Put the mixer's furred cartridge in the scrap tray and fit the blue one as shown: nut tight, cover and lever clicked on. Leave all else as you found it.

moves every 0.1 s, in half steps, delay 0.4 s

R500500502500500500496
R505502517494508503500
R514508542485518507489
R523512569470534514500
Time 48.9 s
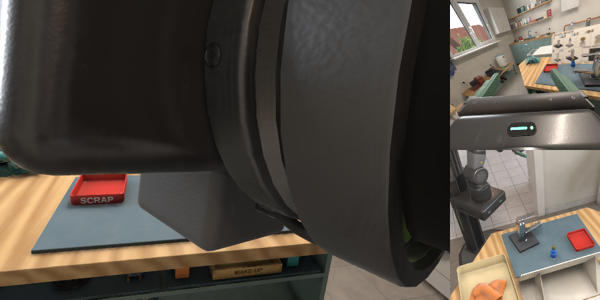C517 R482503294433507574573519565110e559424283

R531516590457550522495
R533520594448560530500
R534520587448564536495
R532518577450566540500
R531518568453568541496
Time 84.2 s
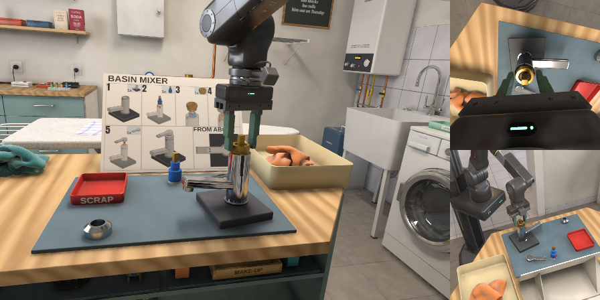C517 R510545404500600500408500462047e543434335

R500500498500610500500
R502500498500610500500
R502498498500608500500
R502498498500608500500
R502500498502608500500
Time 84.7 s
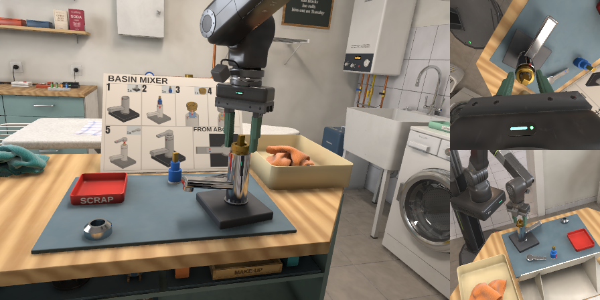C517 R510545404500600500420500560047e543434335

R502500498502608500500
R500498498500608500500
R500498498500580500500
R502498498500534500500
hold
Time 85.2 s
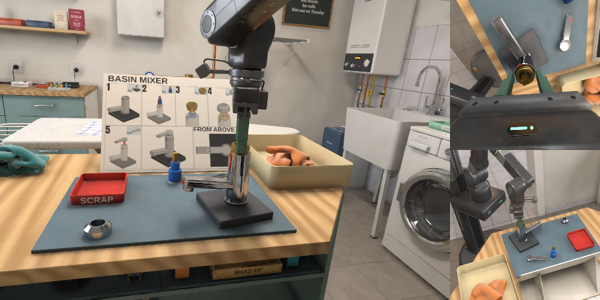C517 R511545404500600500512500599047e543434335

R502498498500500500460
R500498498500500500460
R500498498502500500460
R502500498502500500460
R502500498500500500490
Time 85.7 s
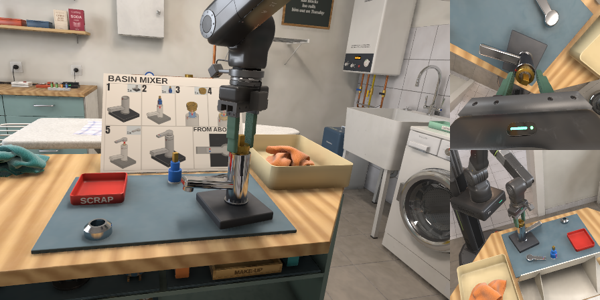C517 R511545404500600500563500577047e543434335

R502498498500470500490
R502498498500426500490
R502498498500400500500
R502498498500392500500
R502498498500392500500
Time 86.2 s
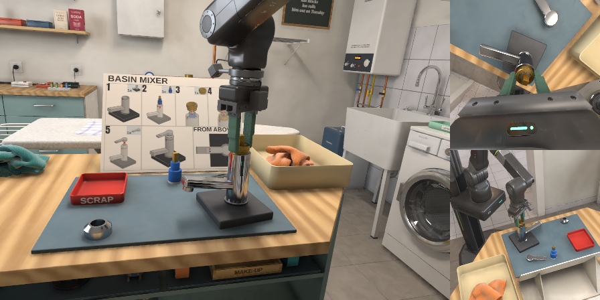C517 R510545404500600500564500577037e543434335

R502498498498392500500
R502498498498392500500
R502498498500392500500
R502498498500390500500
R502498498500390500500
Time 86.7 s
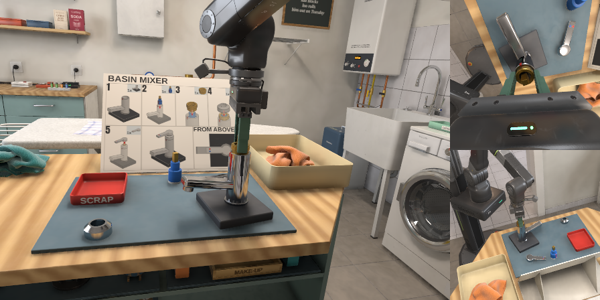C517 R510545404500600500480500598037e543434335

R502496498500392500500
R502496498500392500500
R502496498500392500500
R502496498500392500500
R502496498500390500500
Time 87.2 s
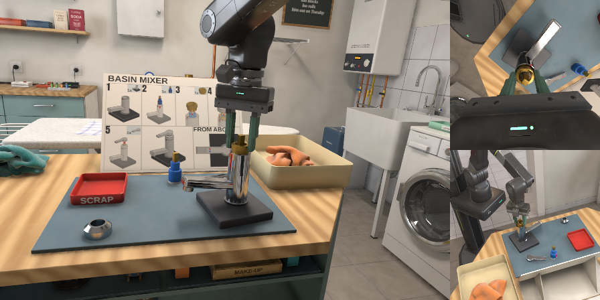C517 R510545404500600500405500532037e543434335

R502496498500390500500
R502496498500392500500
R502496498500392500500
R502496498500392500500
R502496498500392500500
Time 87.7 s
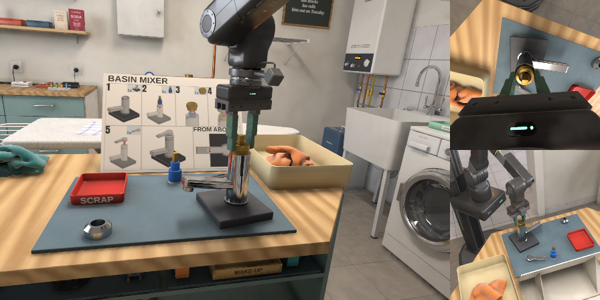C517 R510545404500600500424500435037e544434335

R502494498500390500500
R502494498500390500500
R502494498500392498500
R502494498500392498500
R502494498500392500500
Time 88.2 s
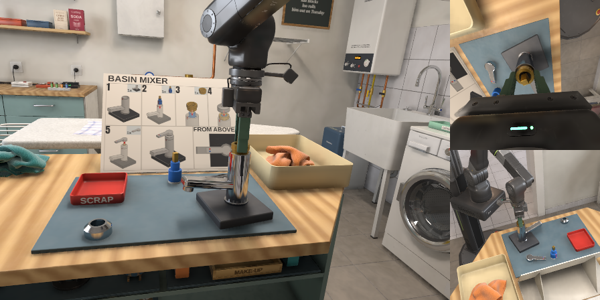C517 R511545404500600500518500402037e544434334

R502494498500392500500
R502494498500390500500
R502494498500392500500
R502494498500420500500
R502494498500464500500
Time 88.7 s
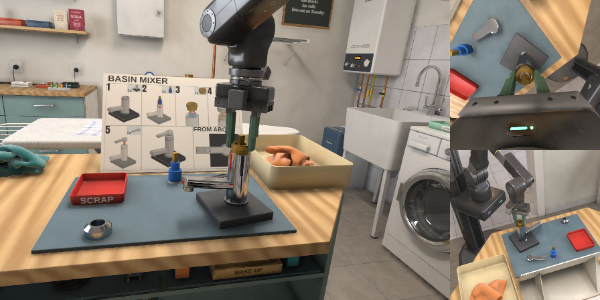C517 R510545404500600500594500466037e544434334

hold
hold
R502498498
hold
hold
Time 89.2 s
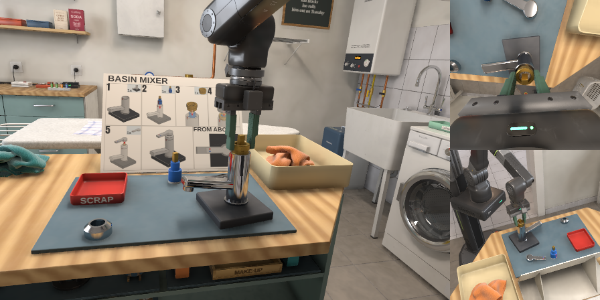C517 R510545404500600500591500542037e544434334

hold
R502498498500500500510
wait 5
R500498498500504500500
R500498498500536500500
R502496498500574500500
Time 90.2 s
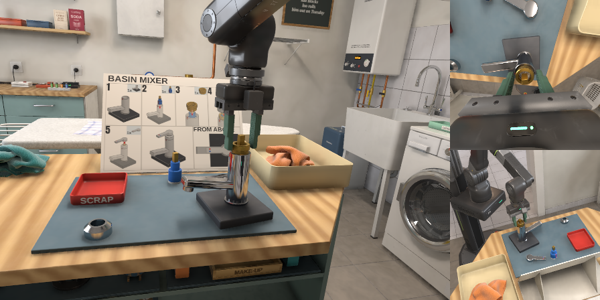C517 R511544404500600500591500542047e544434334

R502496498500592500500
R502498498500596500500
R502500498500596500500
R502500498500596500500
R502500498500596500500
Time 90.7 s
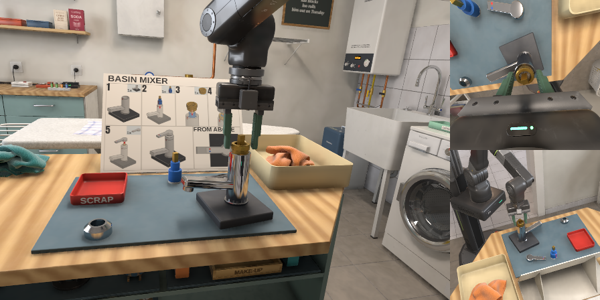C517 R511544404500600500600500506047e544434334

R500500498500594500500
R500500498500594500500
R502498498500596498500
R502498498500596498500
R500500498502590500500
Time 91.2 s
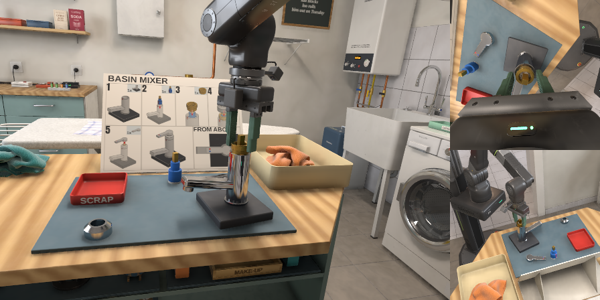C517 R511545404500600500565500424047e544434335

R502500498502558500500
R502498498500522500500
hold
R502498498500500500460
R502498498500498500460
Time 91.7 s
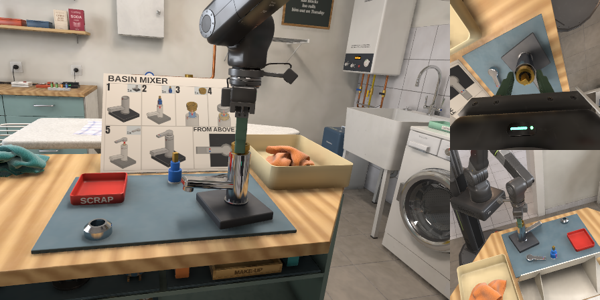C517 R510545404500600500484500401047e543434335

R502498498500498500460
hold
hold
R500500498500500500490
R500498498500496500490
R500498498500464502490
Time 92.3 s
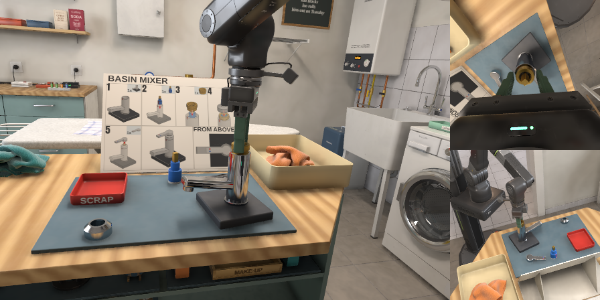C517 R511545404500600500481500402047e543434335

R500498498500426502500
R500498498500408500500
R500496498500406500500
R500496498500404500500
R502496498500404500500
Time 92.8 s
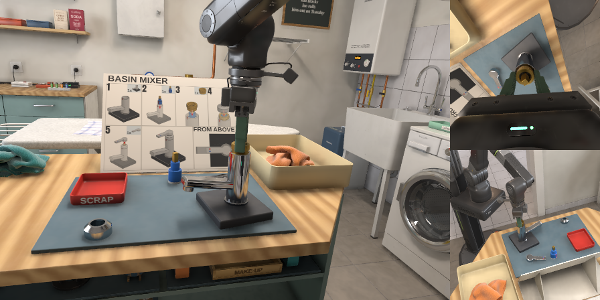C517 R511545404500600500492500400037e543434335

R502496498500404500500
R502494498498404500500
R501494496498404500500
R501494496500406500500
R500496498500406500500
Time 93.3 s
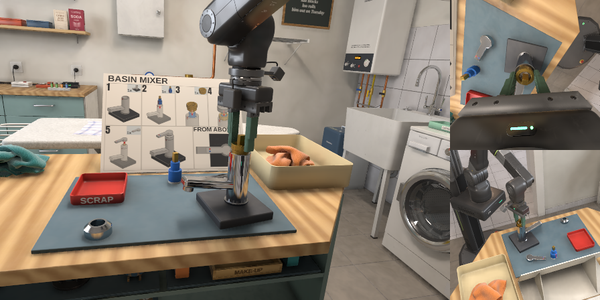C517 R511545404500600500573500432037e543434334

R500498498500408500500
R502498498500442500500
R502498498500480500500
R502498498
hold
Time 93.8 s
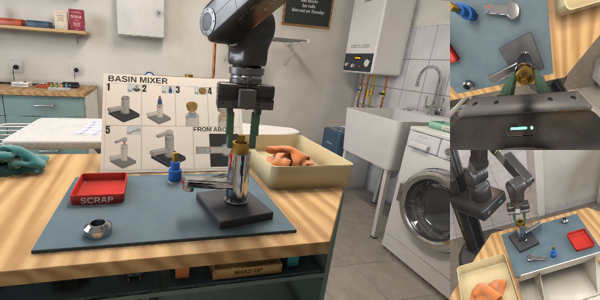C517 R510544404500600500599500516037e544434334

R502496498
R502482498
R502466498
R500448498
R494436501
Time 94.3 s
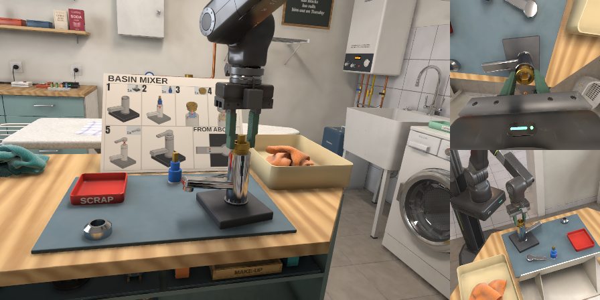C517 R510544404500600500591500542037e544434334

R472456515
R445488534
R431524543500502500500
R433548543
R438562538500502502500
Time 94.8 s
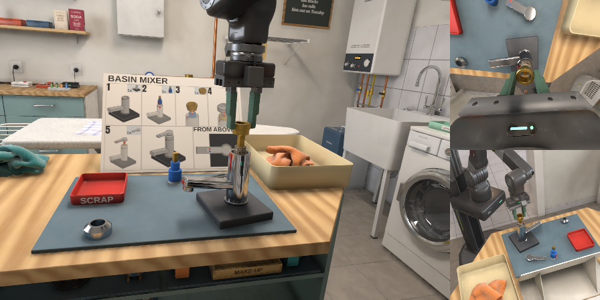C517 R509532404500600500591500541037e546432331

R445570534
R452576529500502502500
R458582524502504502500
R467588518
R474590515500502500500
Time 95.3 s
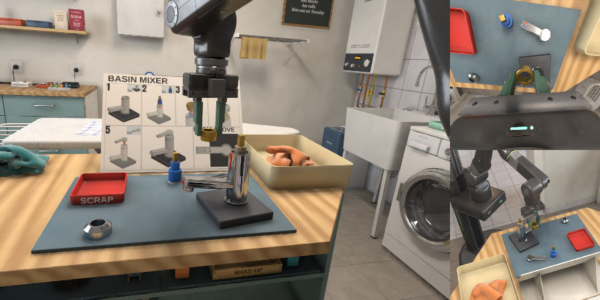C517 R491543416500600500592500540037e534441342

R485584509
R494572503
R500550498
R502528498502500502520
R502512498
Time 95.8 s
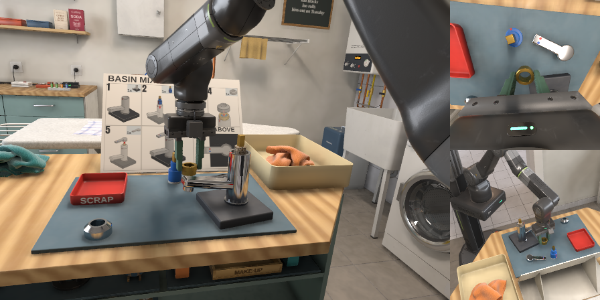C517 R481567422500600499592500538037e521456354

hold
hold
hold
hold
hold
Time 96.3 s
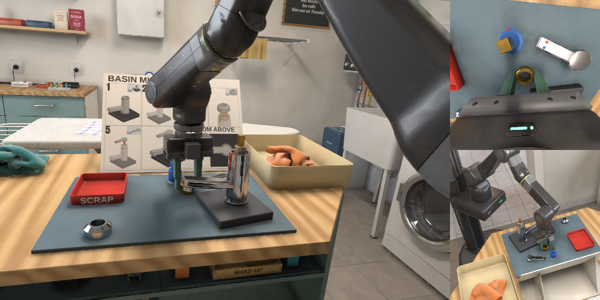C517 R481577422500600500593500538037e517462358

hold
R502478498
R504454497502500500493
R513432492509500503500
R525420483517500505487
R535412479524498508500
R538414477526498509487
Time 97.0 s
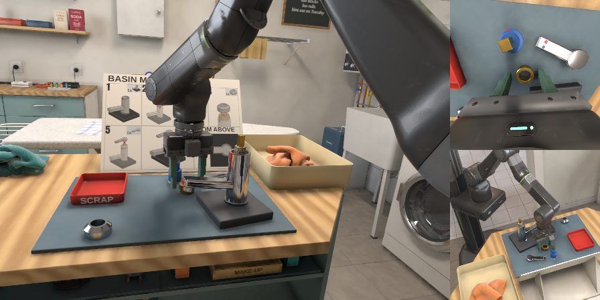C517 R481574422500600500593500538057e518461357

R540416476528498511500
R542418474529496513496
R548420471529496513500
R551424468526496511500
R556436463522496510500
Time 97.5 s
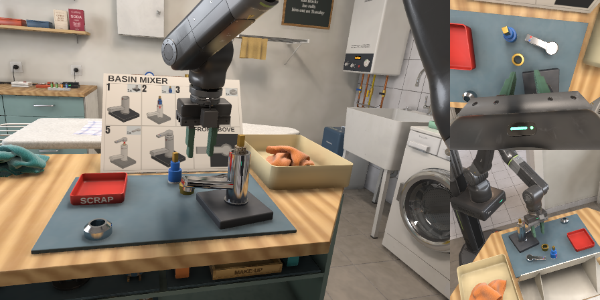C517 R489552418493598520592499539038e530443343

R560450461518498511500
R551474466511500506500
R536496475
R518504487
hold
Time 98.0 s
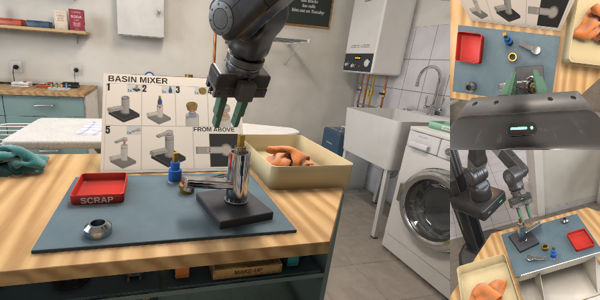C517 R503532409480588542591500542034e550428322

hold
hold
hold
hold
R500500500
hold
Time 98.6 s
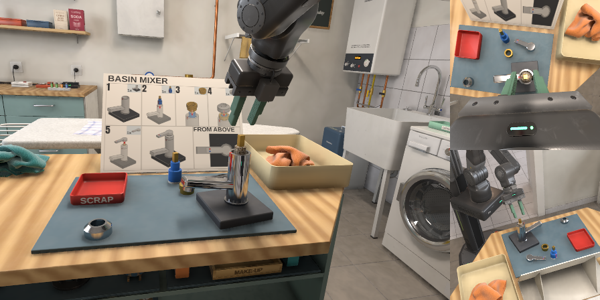C517 R510531405479587545591500542034e558425314

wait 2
R500514498502500500500
R500528498
R500534498
R500534500
R502530498
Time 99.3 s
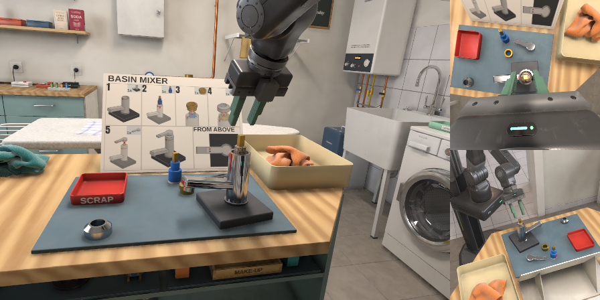C517 R510531405479587545591500542034e558425314

R502524498
R502512498
hold
hold
R500500498500500500466
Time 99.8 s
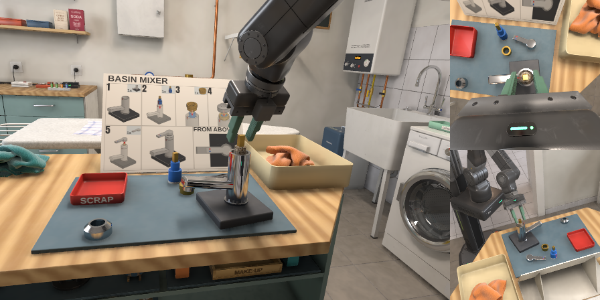C517 R510540405479587546591500542034e553427319

hold
hold
R502498500
hold
hold
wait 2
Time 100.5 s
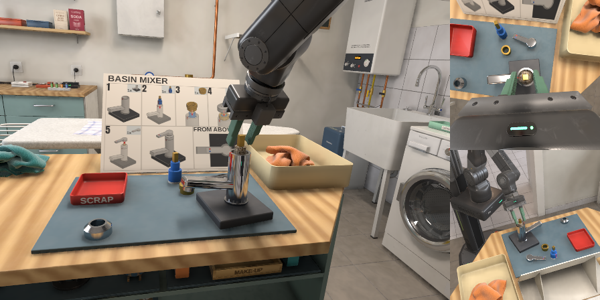C517 R510542405479587546591500542026e553427320

R500482498
R500460498
R502440498
R496432499
R464446504
R429468511500496500500
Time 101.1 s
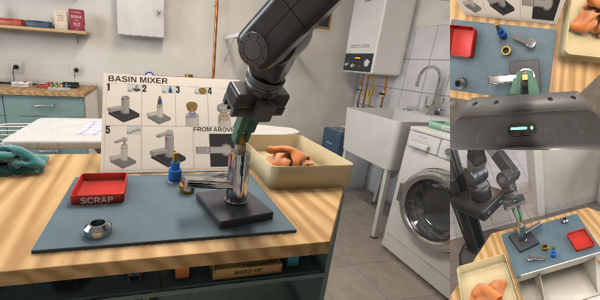C517 R510539405479587546591500542011e553427319

R407496513500494500500
R401516514500494502500
R399526514500494502500
R401530514500494502500
R403532512500492500500
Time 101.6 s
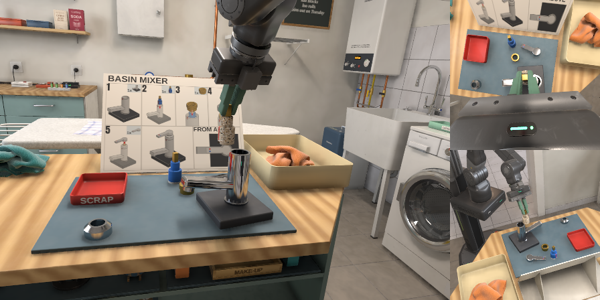C517 R499526406479587545590500543011e555425315

R404534511500492500500
R404538511502492502500
R405540513502492502500
R405540513500492502500
R407540513500492502500
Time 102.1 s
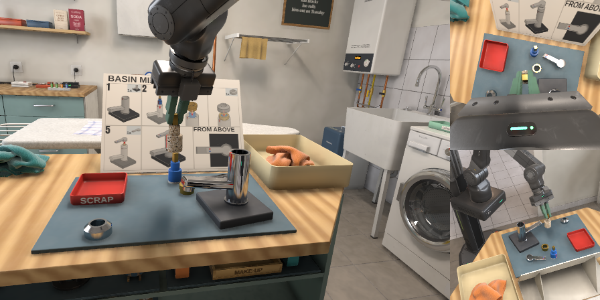C517 R471534410476587543587500549011e537433325

R411542512500494502500
R416540509500496502500
R432532508500496500500
R454522506
R480512502
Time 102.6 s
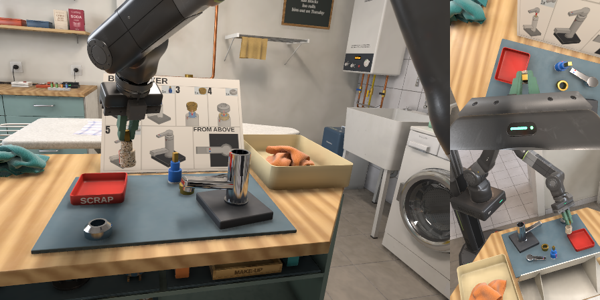C517 R445546414473587542584500555011e518446333

R496502501
hold
hold
hold
hold
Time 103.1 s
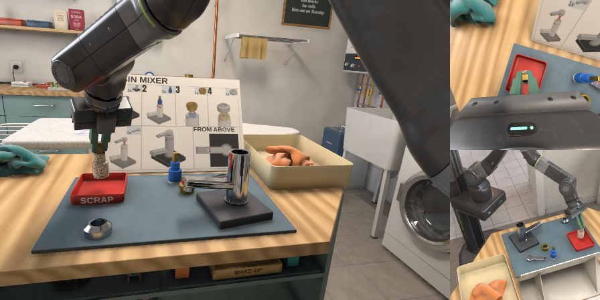C517 R431553416472587541582500557011e506457337

hold
R504496499
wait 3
R502514500
R502530500
R502538500
R502534498
